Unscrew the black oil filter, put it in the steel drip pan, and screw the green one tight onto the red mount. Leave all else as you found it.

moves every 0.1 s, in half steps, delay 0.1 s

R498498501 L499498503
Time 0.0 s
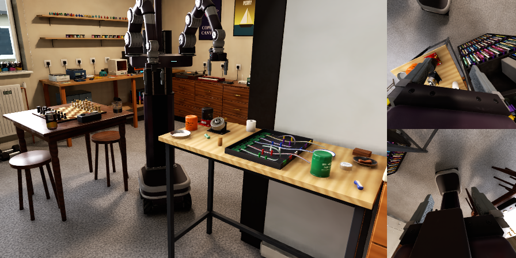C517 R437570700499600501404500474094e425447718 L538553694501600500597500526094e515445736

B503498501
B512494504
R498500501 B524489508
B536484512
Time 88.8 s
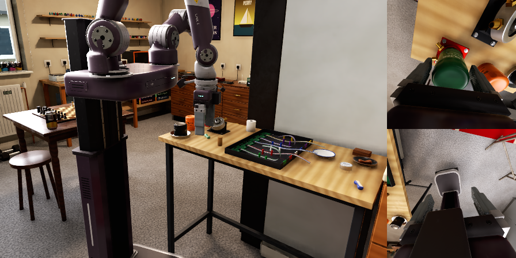C517 R508570468499600500466499406094e486447468 L521604656500600500464500407090e504486625

L499498498500388500500
L497498499500386500500
L497498499501386502500
L497498499501394502500
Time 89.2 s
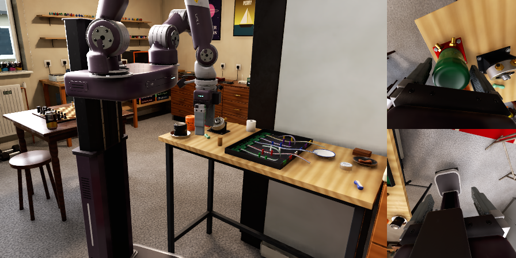C517 R508570468499600500466499406094e486447468 L521604656500600500545500411090e504486625

L499496498500434500500
L499496498502476499500
hold
L497498499500500500460
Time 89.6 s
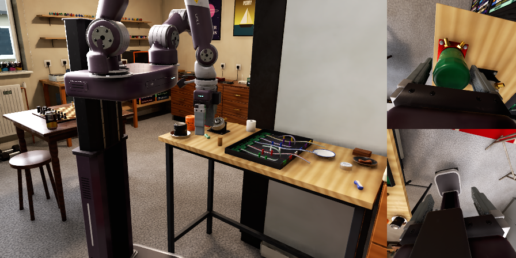C517 R508570468499600500466499406094e486447468 L521604656500600500576500435090e504486625

L497498499500500500460
L499498498500500500460
L499498498500502500490
L499498498500508500490
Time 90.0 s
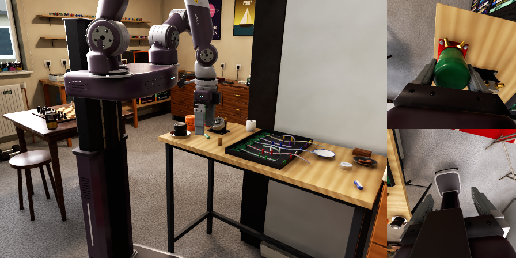C517 R508570468499600500466499406094e486447468 L521604656500600500576500435069e504486625

L499498498500546500490
L499498498500588500500
L499500498500610500500
L499500498500614500500
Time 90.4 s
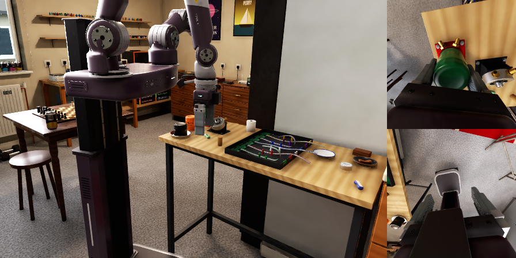C517 R508570468499600500466499406094e486447468 L521604656500600500551500414069e504486625

L499498498500614500500
L498498496500614500500
L498498496500614500500
L498498496499614498500
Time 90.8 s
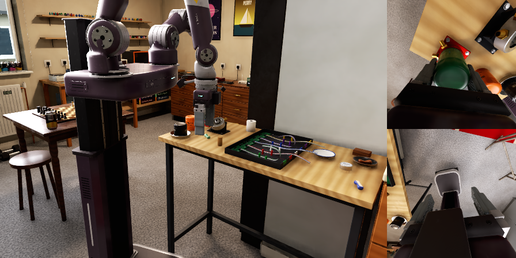C517 R508570468499600500466499406094e486447468 L521604657500600500460500408069e504486625

L498498496499612498500
L498498496500614500500
L498498494502614499500
L498498494502614499500
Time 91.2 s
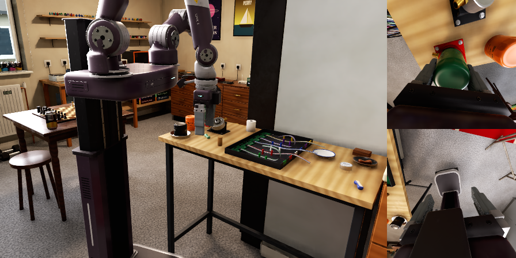C517 R508570468499600500466499406094e486447468 L521604657500600500405500468069e504487625

L498500494499614498500
L498500494499614498500
L496500495499614498500
L496500495499614498500
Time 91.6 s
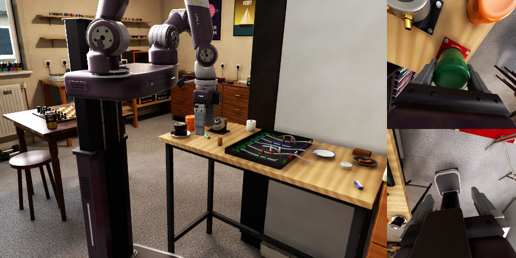C517 R508570468499600500466499406094e486447468 L521604657500600500408500539069e504487625

L496500495500614500500
L496500495500614500500
L496500495499612498500
L496500495499612498500
